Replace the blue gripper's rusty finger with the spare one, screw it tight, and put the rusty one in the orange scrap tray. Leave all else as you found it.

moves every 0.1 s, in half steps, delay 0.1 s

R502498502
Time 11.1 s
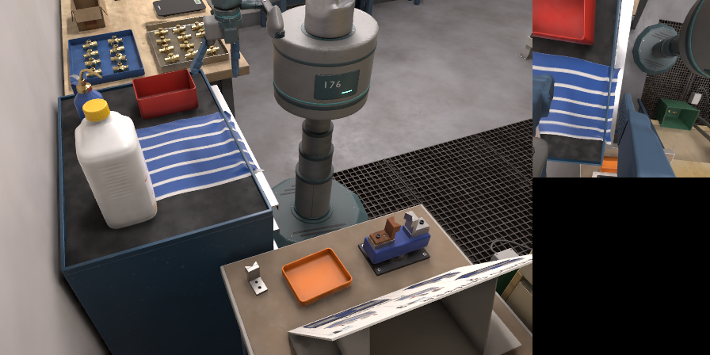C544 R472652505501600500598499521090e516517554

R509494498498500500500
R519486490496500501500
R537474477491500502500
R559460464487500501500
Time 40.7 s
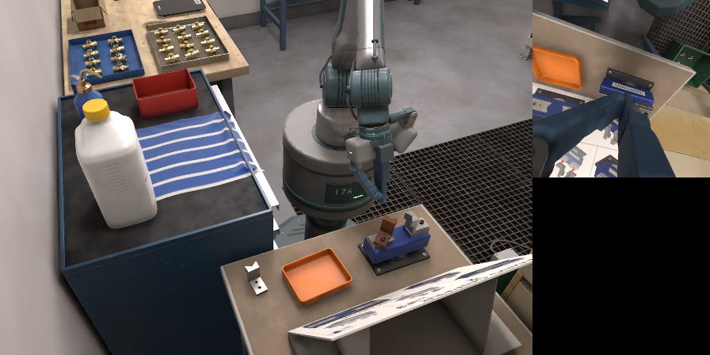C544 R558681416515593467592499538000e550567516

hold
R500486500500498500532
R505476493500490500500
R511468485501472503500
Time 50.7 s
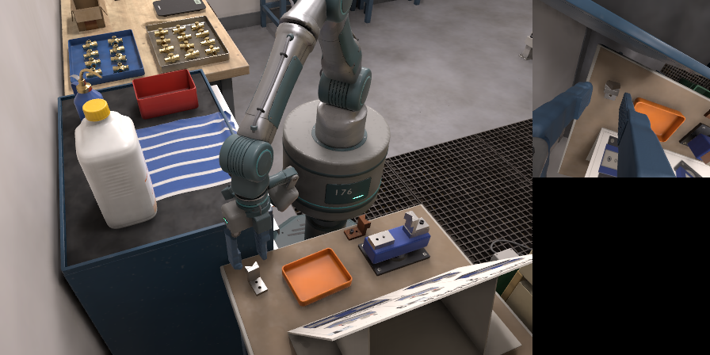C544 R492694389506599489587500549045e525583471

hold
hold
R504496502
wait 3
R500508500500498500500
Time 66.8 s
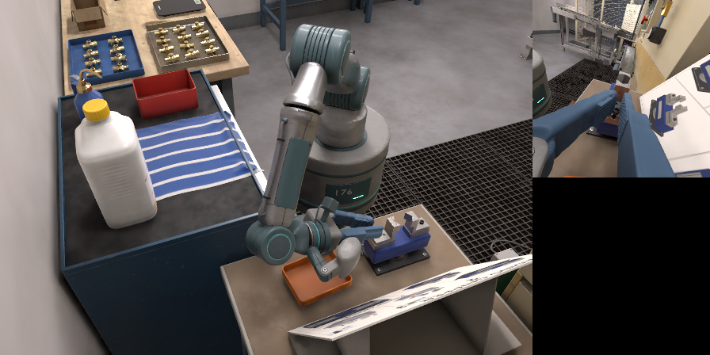C544 R556684399589529534536500407008e523604446

R524500509
R518498508
hold
hold
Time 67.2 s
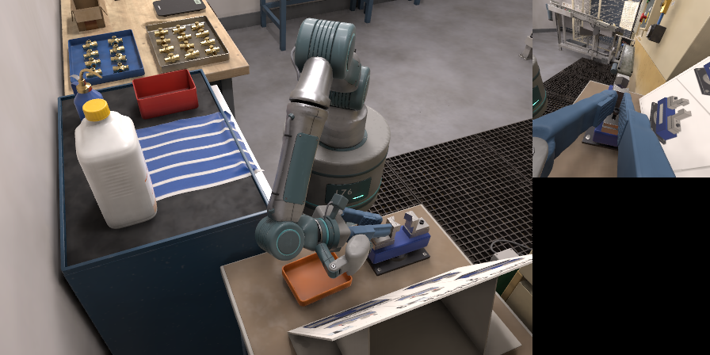C544 R561684400590530533534500406008e525602447

R501498503
hold
hold
R501502502
R501504502
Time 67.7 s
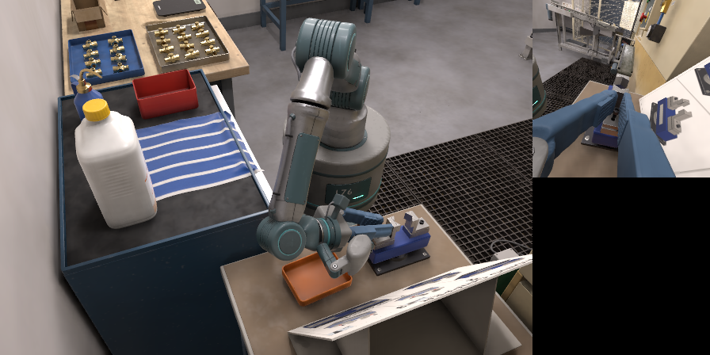C544 R561684400590530533534500406008e525602447

R501508502
R501508502
R501510502
R501508502
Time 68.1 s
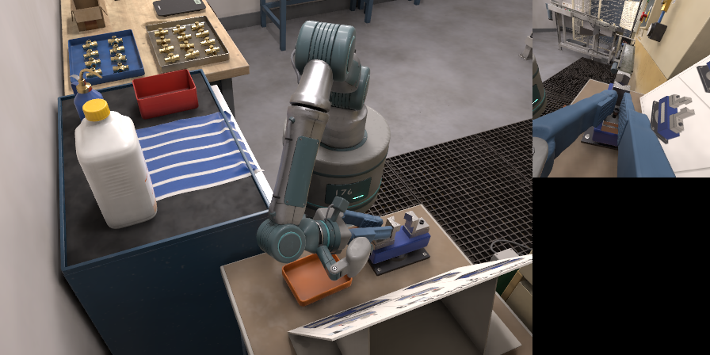C544 R561686400590530533534500406008e525603446

hold
hold
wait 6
R501498502500500500515
R501498502500500500508
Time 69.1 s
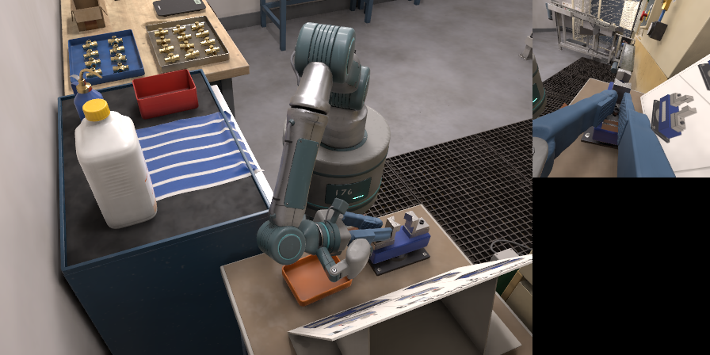C544 R561687400590530533534500406008e525604446

hold
hold
hold
hold
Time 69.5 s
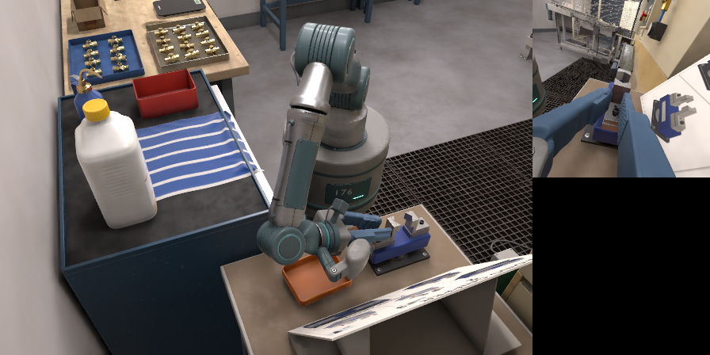C544 R561687400590529533534500406016e525604446

R501496502
R499490502499500502500
R496476501498500506500
R486452497496500513500
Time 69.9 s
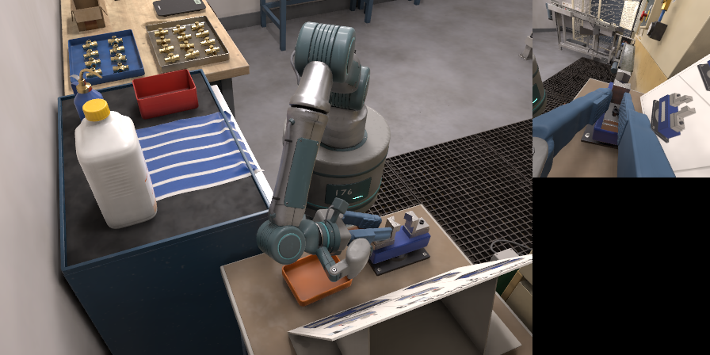C544 R561686400590530533534500406016e525603446

R481436495492500521500
R480434495491500522500
R486450497494500517500
R494474500
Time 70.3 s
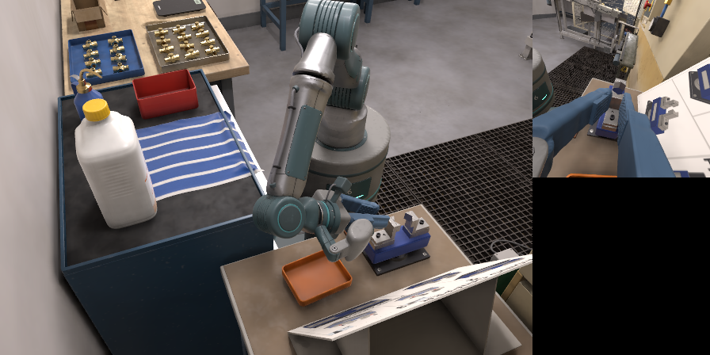C544 R557675398585543531534500406016e527595453

hold
hold
hold
R501498503485492501540
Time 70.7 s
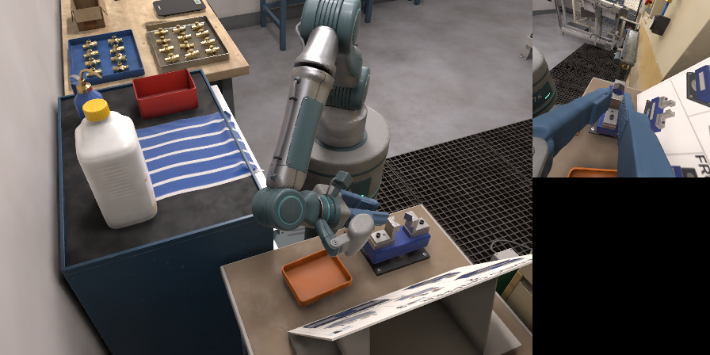C544 R556673398584545531534500406016e528593455

R501498503468484501540
R501498503444470501540
R499500506425456503540
R499500503416444504532
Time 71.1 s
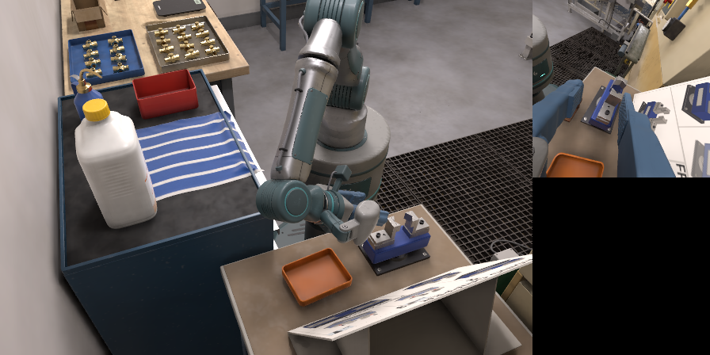C544 R556673398579553529548475416063e529591457

R498498502416438505500
R498500502420434506500
R498498504423430508500
R497498504428426508500
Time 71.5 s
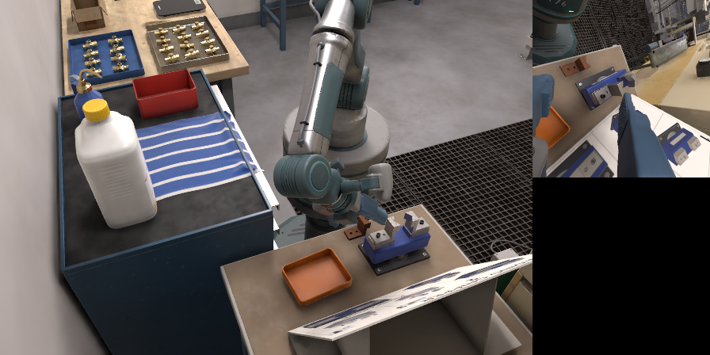C544 R556674398565572524575441471090e534585464

R498498501432422510500
R496498501436418513500
R496498503441414515500
R498498503446412517500
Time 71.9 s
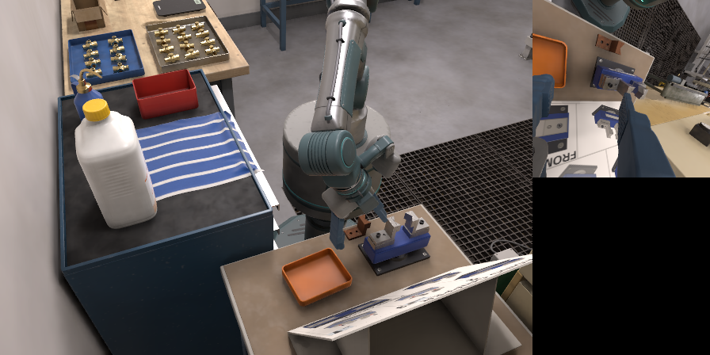C544 R554674398545588517572453551090e541579473

R497498503450410517500
R497496503456408519500
R494496501462406522500
R496496502466404523500
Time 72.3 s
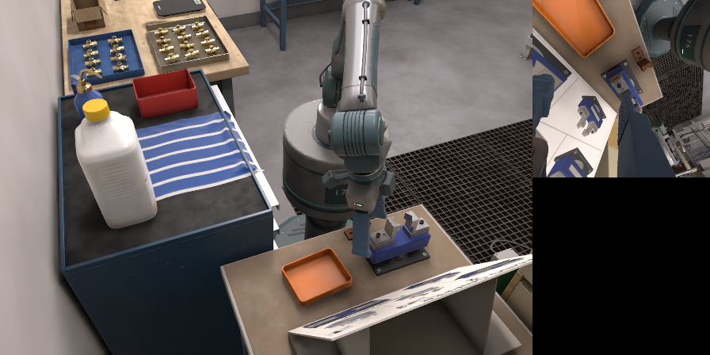C544 R554674398525596510525484595090e546575480

R496496501471404524500
R496498502478402524500
R496504502484402523500
R498520501489404518500
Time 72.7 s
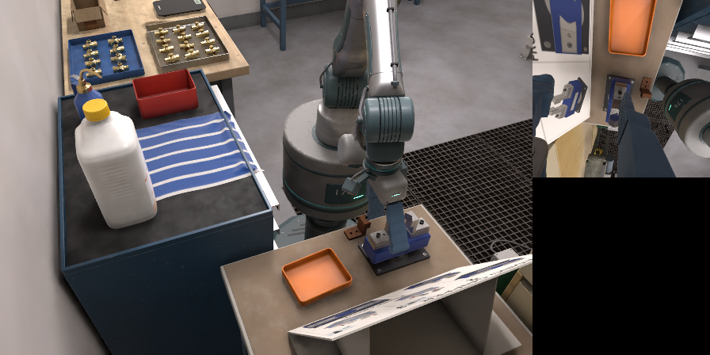C544 R553674398507600503466499594090e549573484

R499534502493412510500
R501544503498434503500
R500548503499460501500
R501546502500482500500
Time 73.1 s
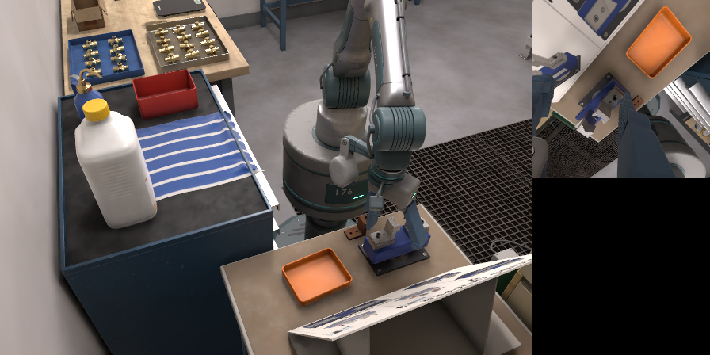C544 R553682398500600501422499562090e551574483

R501538502
R503524500
R504514499
R509504496
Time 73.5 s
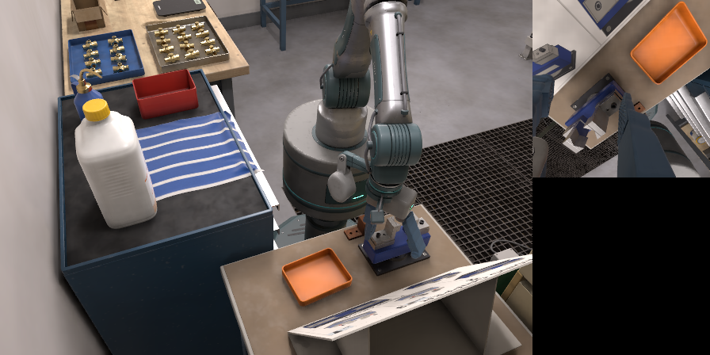C544 R553689398500600501419499558090e551575480

R514500495
R517496507
R525498517
R530498525
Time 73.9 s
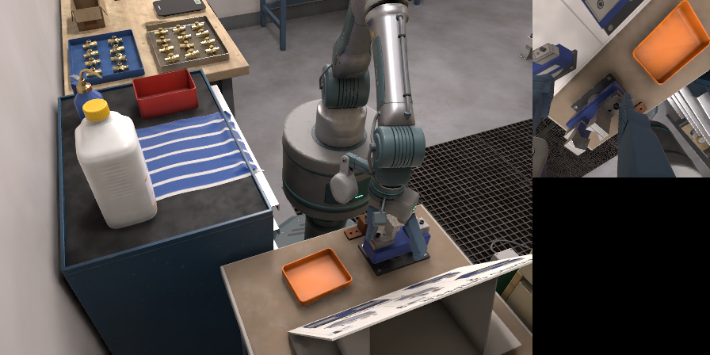C544 R555690399499600501419499558090e552575480

R529496526
R515496521
R501496512
R488496497
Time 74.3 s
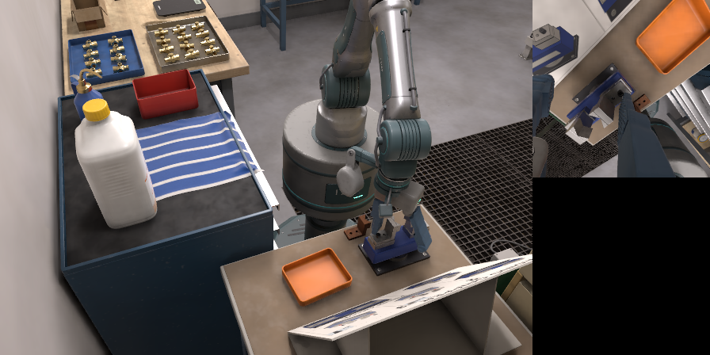C544 R557690403499600501419499559090e552574483

R479498485
R481498477
R487498475
R496498481
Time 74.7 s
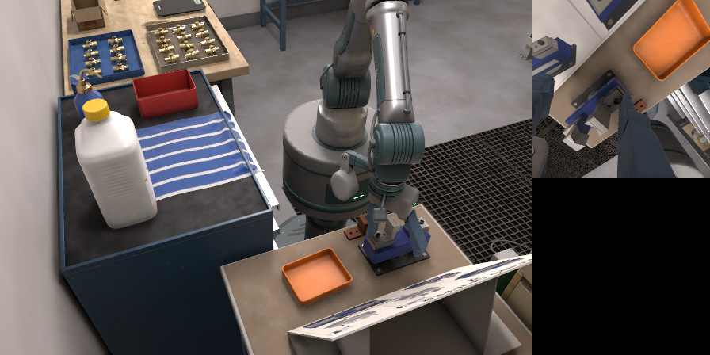C544 R554690399500600501419499559090e551575479

R507498490
R516496505
R525496517
R530496525
